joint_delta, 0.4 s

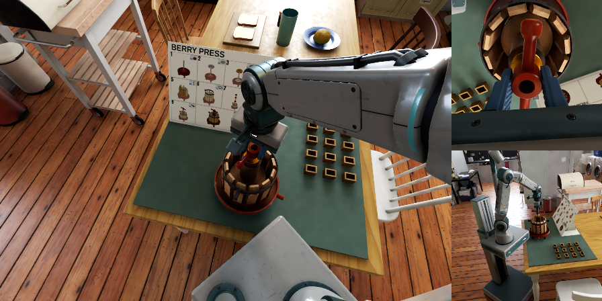R joints -37 9 38 120 -8 52 59, 181 370 285, 1 1 -100, -36 93 0, 32. Torso joints 520. Base. Head 52 61. Camera -36 203 763, 30 38 -87, 79 -61 0

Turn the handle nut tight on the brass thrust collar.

R557503564496487509009468
